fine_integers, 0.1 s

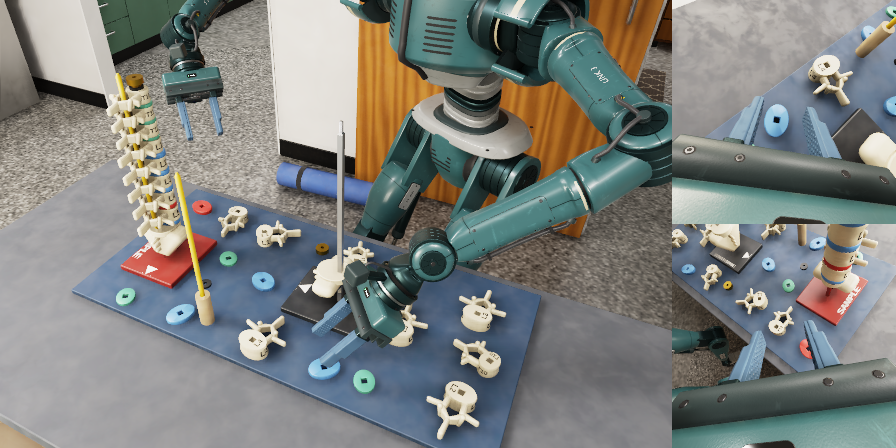R 511 -175 187, 18 69 -70, 97 -25 0, 48. L 567 322 70, 66 -28 -70, -39 -92 0, 48. Base. Camera 862 756 701, -46 -64 -61, -81 59 0
51099,-17453,18695,-19972,-15407,-8453,4762,56701,32158,6958,27036,-5468,11417,4802,0,0,0

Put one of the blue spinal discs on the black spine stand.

52461,-17385,16001,-18408,-16787,-7885,4762,56844,32144,5890,27120,-5343,11428,4802,-11,-13,0
